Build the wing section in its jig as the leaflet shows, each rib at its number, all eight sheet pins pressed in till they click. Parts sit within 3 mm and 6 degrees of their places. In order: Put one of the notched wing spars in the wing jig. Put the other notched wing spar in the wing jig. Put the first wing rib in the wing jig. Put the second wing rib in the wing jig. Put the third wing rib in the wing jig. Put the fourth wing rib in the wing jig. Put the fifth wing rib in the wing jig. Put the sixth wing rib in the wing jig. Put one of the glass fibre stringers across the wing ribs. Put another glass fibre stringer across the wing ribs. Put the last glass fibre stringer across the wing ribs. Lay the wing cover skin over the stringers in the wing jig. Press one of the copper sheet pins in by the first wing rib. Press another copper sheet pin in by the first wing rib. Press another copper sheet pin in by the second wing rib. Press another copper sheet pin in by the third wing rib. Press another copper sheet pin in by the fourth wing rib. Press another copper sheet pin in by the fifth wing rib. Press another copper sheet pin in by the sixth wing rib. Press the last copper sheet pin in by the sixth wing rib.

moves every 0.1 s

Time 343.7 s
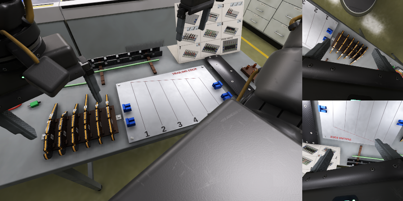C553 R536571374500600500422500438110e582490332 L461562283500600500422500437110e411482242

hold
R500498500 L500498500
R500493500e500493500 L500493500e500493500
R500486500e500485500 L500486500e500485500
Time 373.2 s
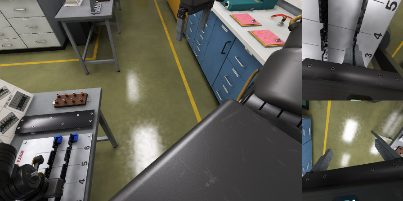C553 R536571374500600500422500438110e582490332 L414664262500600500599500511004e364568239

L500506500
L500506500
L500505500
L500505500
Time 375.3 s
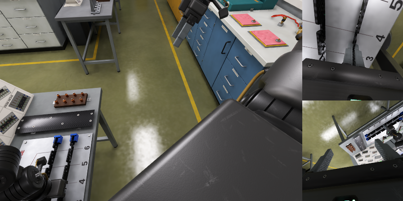C553 R520574367449583478498473404110e599503332 L414668262500600500599500511004e365572239

R479489485510466534500e525530501
R481485483513466537500e524534502
R483481481517467540500e523537502
R486478479520467544500e522540503
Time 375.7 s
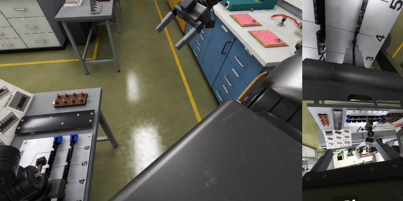C553 R512567360426555461551509415110e609516333 L414668262500600500599500511004e365572239

R490476478524468548500e519542504
R496475478527471551500e516544504
R501475477530475553500e514546503
R505478479531479554500e510551505
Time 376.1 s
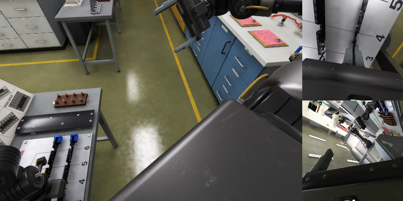C553 R511557350419517444547577456110e616533334 L414668262500600500599500511004e365572239

R506485484530486552500e506552507
R501496494523495543500e502550506 Le501497502
R491507503514502530500e497545507
R480515510506506518500e491540511
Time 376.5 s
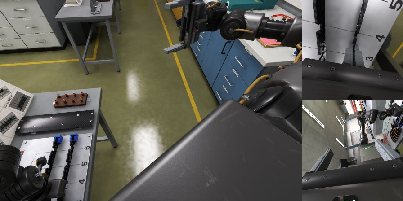C553 R509556349420491440499599486110e616553337 L414668262500600500599500511004e365571239

R467527513498507508500e484540515
R452539512491506499500e472543521
R437552507485504490500e461544526
R427562496483501483500e451542528 L500500500
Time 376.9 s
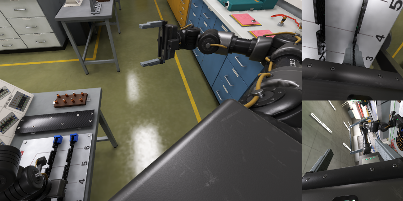C553 R488573353416485447501596472110e606571345 L414668262500600500599500511004e365571239

R423565483487497478500e443533529
R425565470492495474500e437522529
R432564460498493472500e434511527
R443563456504491471500e433501524
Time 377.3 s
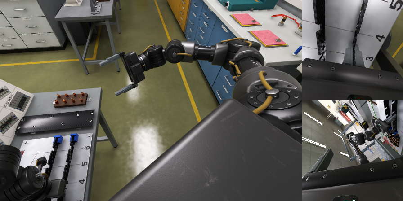C553 R458600339421509440536586465110e580582357 L414668262500600500599500511004e365571239

R456562456510490471500e432493521
R468559460514489472500e434487516
R480555467519489473500e436480512
R491551478522489474500e437472509
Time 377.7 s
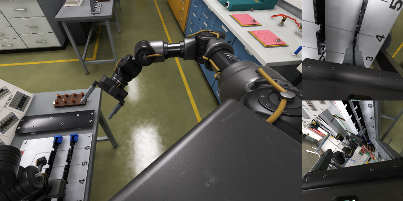C553 R446624324442550436571570491110e552578364 L414668262500600500599500511004e365571239

R500545489525489476500e441468505
R505538500526490479500e446468501
R509531510527490481500e450469497
R512523518526491483500e455468495
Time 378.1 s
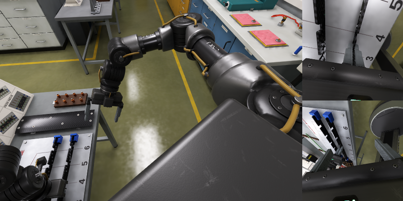C553 R448640325471584454587543524110e530565365 L414668262500600500599500511004e365571239

R512515524525492485500e461470493
R512509527524493487500e466470492
R511503528522494489500
R510499527519495490500
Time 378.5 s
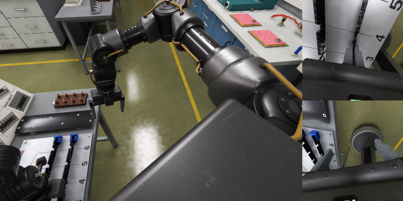C553 R453643337491598483589516542110e516553362 L414668262500600500599500511004e365571239

R508497523516496492500
R505496519512497494500
R504496514509498496500
R503498508505499497500
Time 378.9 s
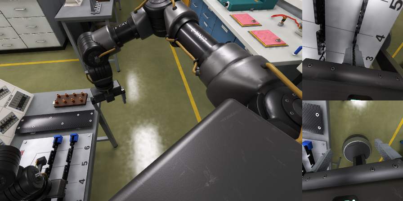C553 R455641344499600499588501547110e510547359 L414668262500600500599500511004e365571239

R501499503502499499500
hold
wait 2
L500500500500500500523
hold
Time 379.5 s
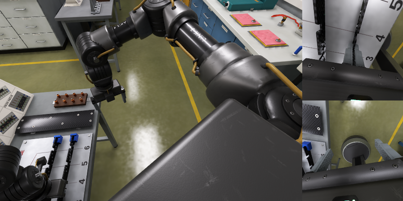C553 R455641345500600500588500548110e509547359 L414668262500600500599500511004e365571239

hold
hold
hold
hold
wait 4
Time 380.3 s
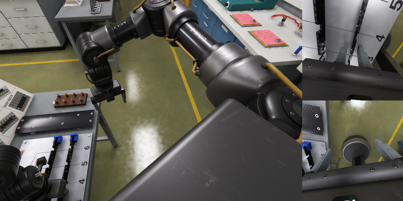C553 R455641345500600500588500548110e509547359 L414668262500600500599500511027e365571239

L500493500
L500478500
L497463497
L490456491
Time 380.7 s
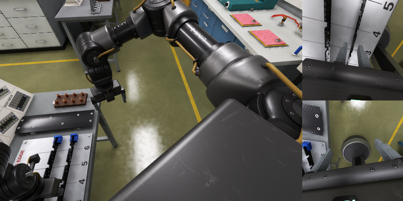C553 R455641345500600500588500548110e509547359 L413657261500600500599500511027e364565239

L479461482
L467475472e478474454
L459489466
L455494464
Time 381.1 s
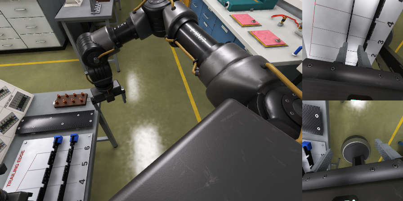C553 R455642345500600500588500548110e509547359 L399648250500600500599500511027e355554222

L455495464
L456495464
L457495464
L457494464
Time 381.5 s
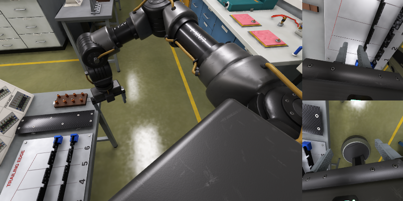C553 R455642345500600500588500548110e509547359 L380646235500600500599500511027e350553192

L457494465e506495441
Re499497499 L459495467e508496447
L464496472
L476497481
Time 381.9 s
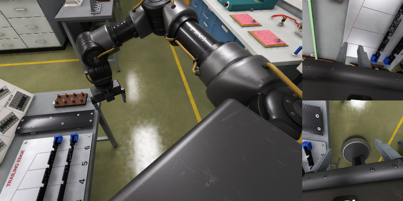C553 R455641345500600500588500548110e509546359 L364644222501600500599499511027e353552169

L487499489
hold
hold
hold
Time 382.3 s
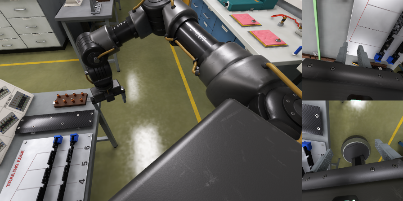C553 R455641345500600500588500548110e508546359 L362644220500600500599500511027e354552165

hold
B498500501
B492500504
B482500510
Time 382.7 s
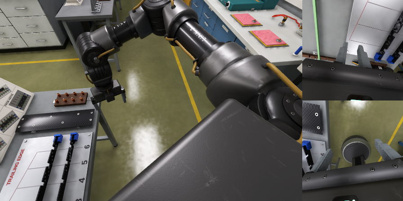C553 R455641344500600499588500548110e509546358 L363644220500600500599500511027e354552165

B471500516
B460499522
R502497496 L502498495 B451499527
B443498530
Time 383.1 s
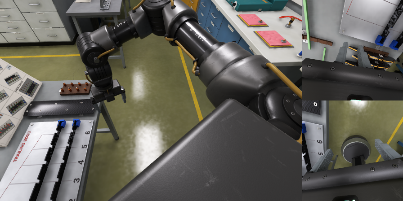C553 R455641345500600500588500548110e508546361 L362644220500600500599500511027e352552169

B438498532
B435498534
B433498534
B432498535
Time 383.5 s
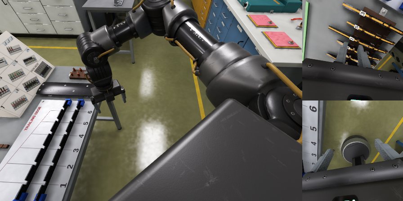C553 R455641345500600500588500548110e508546362 L362644220500600500599500511027e351552170

B434498535
B439498533
B443498530
B451499525
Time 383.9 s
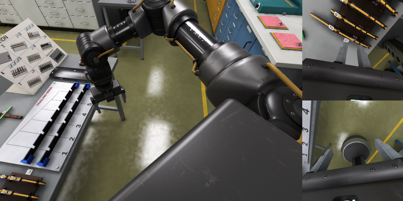C552 R455641345500600500588500548110e508546362 L362644220500600500599500511027e352552169

B460499520
B470499516
L499501503 B480499510
B491500504
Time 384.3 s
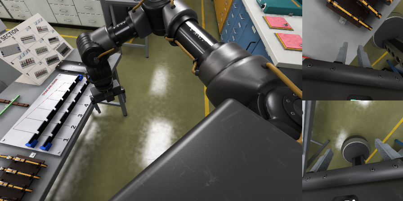C552 R455641345500600500588500548110e508546360 L362644220500600501599500511027e353552166

B499500505
L499500503 B504500514
B506500525
B508500537
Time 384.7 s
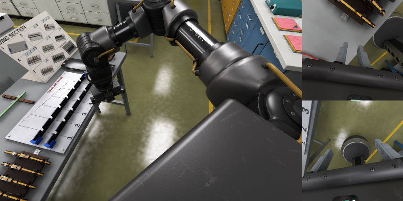C553 R455641344500600499588500548110e510546358 L362643220500600500599500511027e353552166

L499501497 B510500546
R499499498 L499501497 B512500555
L500500499500499500500 B513500562
B515501569
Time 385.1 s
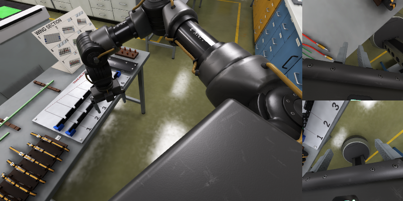C553 R455641344500600500588500548110e512546358 L362643220500600500599500512027e353552168

R499500500 L500500500 B516501574
B517501578
B518501580
L500500499 B518501581
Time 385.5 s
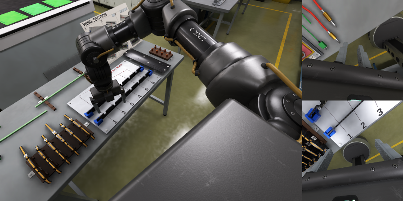C553 R455641345500600500588500548110e513546358 L362644220500600500599500512027e353552168

B517501582
B517501580
B517501576
B515501570
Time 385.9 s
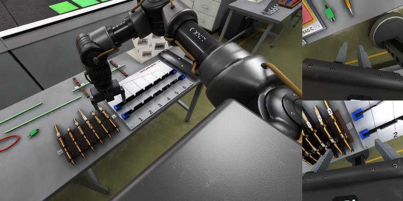C553 R455641345500600500588500548110e513546358 L362644220500600500599500512027e353552168

B514501565
B512501556
B510500548
R502500500 L501499501 B508500538
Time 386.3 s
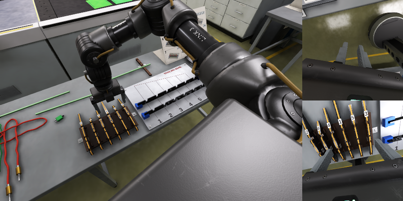C553 R455641345500600500588500548110e510546358 L362644220500600500599500512027e354552166

B506500527
B504500517
R502500501 L501500502
hold
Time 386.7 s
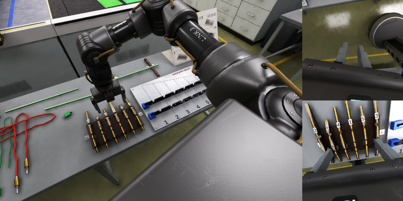C553 R455641345500600500588500548110e509546359 L362644220500600500599500512027e354552165

hold
L500499499
hold
hold
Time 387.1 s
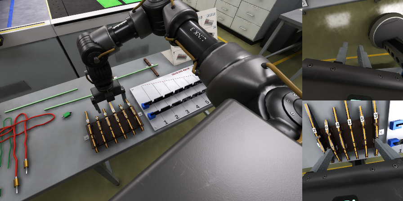C553 R455641345500600500588500548110e509546359 L362644220500600500599500512027e354552165

hold
hold
R501511499500501500460
R502522497500501500460
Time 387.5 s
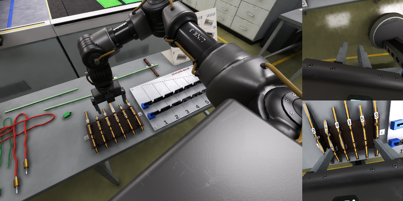C553 R455644344500600500588500547109e508547359 L362643220500600500599500512027e354552165

R502524497500501500460
R501519498501501500460
R501511499501500500460
R501504498500500500460
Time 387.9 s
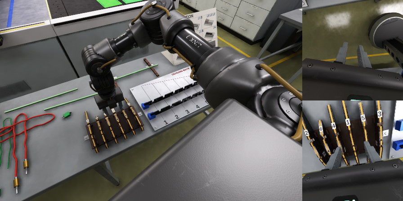C553 R456651343500600500588500547051e507553359 L362644220500600500599500512027e354552165

R500499499500500501474
hold
R500500501500500500500
R500500501
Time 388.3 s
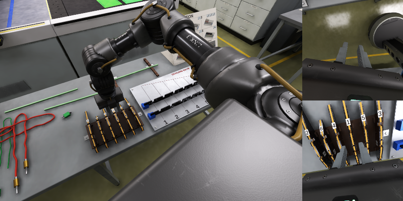C553 R456651343500600500589500547032e507553359 L362644220500600500599500512027e354552165

hold
hold
R506505488
R511513479
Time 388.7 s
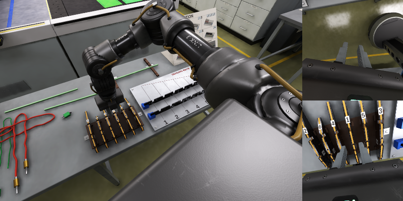C553 R457652340500600500588500547032e508554359 L362644220500600500599500512027e354552165

R511522480
R507527487
R503527494
R501522498
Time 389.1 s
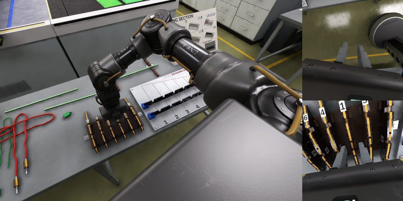C553 R460663336500600500589500547032e507562358 L362644220500600500599500512027e354552165

R500518500
R500515500
R501509500
hold
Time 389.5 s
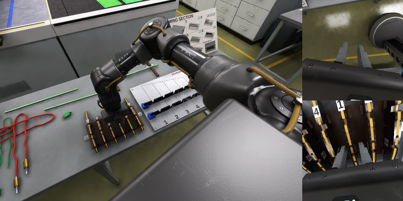C553 R460668336500600500588500547032e506566358 L362644220500600500599500512027e354552165

R500500500
R500500500500500500468
hold
hold
hold
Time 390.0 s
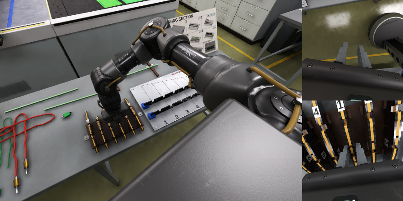C553 R460668336500600500588500547012e506566358 L362644220500600500599500512027e354552165

hold
hold
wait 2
R500483500e501486502
R501466500e503473504
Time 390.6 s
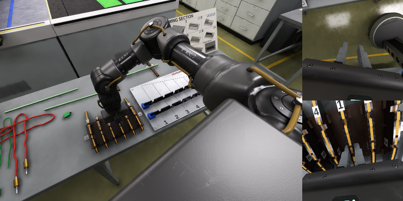C553 R460666336500600500588500547011e507564358 L362644220500600500599500512027e354552165

R508456505e512466508
R519459510e523468511
R532473519
R543490525
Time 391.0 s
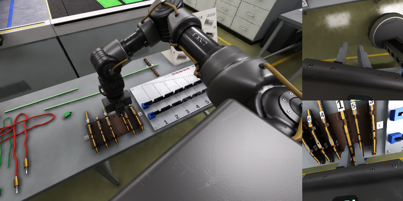C553 R467650340500600501588500547012e516552362 L362644220500600500599500512027e354552165

R549500529
R549500529
R548499528
R548499528e553494505
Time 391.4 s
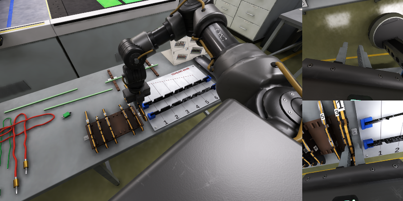C553 R487650351500600500588500547011e538551367 L362643220500600500599500512027e354552165

R548501528
R545504526
R533513519
R518519511
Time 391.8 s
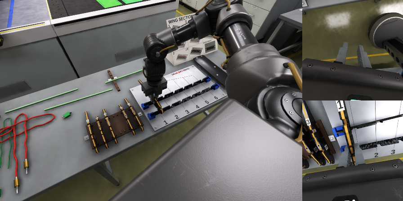C553 R505653362500600500588500547011e557552367 L362644220500600500599500512027e354552165

R507515504
hold
R500500500
hold
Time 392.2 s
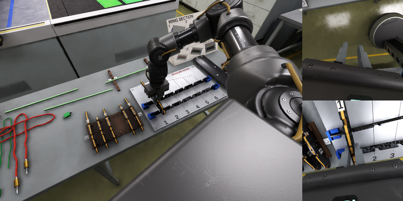C553 R507657363500600500588500547011e558555367 L362644220500600500599500512027e354552165

R501500500
R500505500
R500509500
R500511500
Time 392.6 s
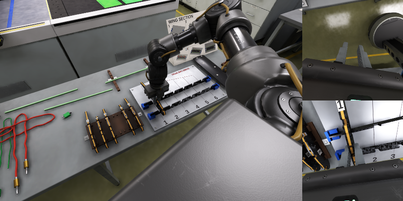C553 R507659363500600500588500547011e558556367 L362644220500600500599500512027e354552165

R500511500
R500512500
R500512500
R500512500
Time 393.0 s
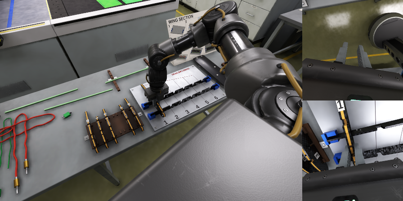C553 R507664363500600500588500547011e557559367 L362644220500600500599500512027e354552165

R500510499
R500506499
hold
hold
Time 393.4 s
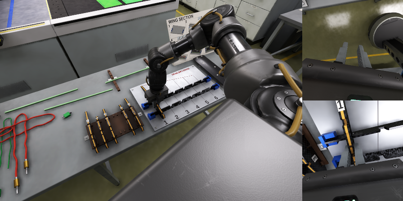C553 R507667363500600500588500547011e556561367 L362644220500600500599500512027e354552165

R500500500499500500520
hold
hold
hold
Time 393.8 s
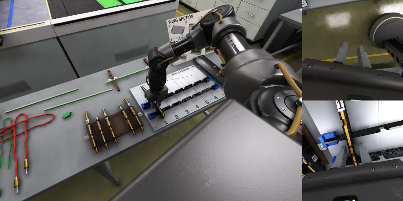C553 R507667363500600499588500547031e556561367 L362644220500600500599500512027e354552165

R500497500
R500483500
R498468499e503478501
R487462494e492474501 Le500500499
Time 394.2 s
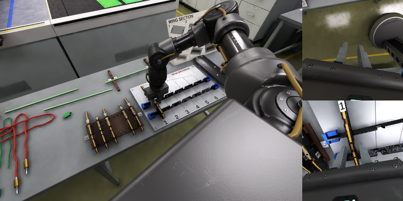C553 R506660363500600499588500547031e557557367 L362644220500600500599500512027e354552165

R474466487
R459479482
R452493479
R449500478
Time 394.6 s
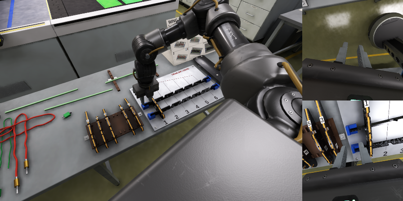C553 R492651357500600500588500547031e544552367 L362644220500600500599500512027e354552165

R448501477
R449500477e445501490
R450500476e447501487
R449500477e448501484
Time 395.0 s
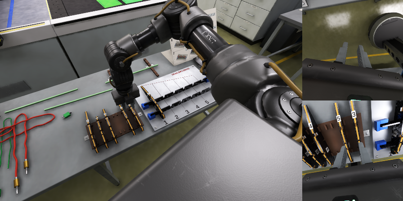C553 R470651347500600499588500547031e521552364 L362644220500600500599500512027e354552165

R449500477
R449500478
R450500477
R449499477
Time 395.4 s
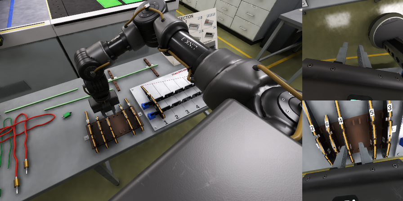C553 R449651338500600499588500547031e500554355 L362644220500600500599500512027e354552165

R451500477
R455500479
R462500483
R474500489
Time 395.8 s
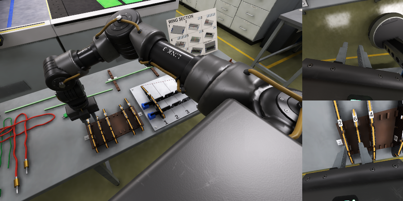C553 R430651329501600499588500547031e483556343 L362644220500600500599500512027e354552165

R486500494
hold
hold
hold
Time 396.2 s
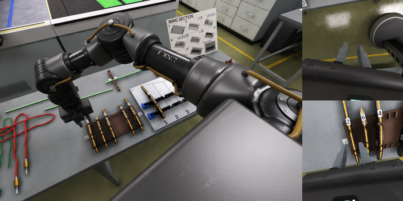C553 R426651328500600499588500547031e480557340 L362644220500600500599500512027e354552165

hold
R505506489501500500500
R510513480
R511522480
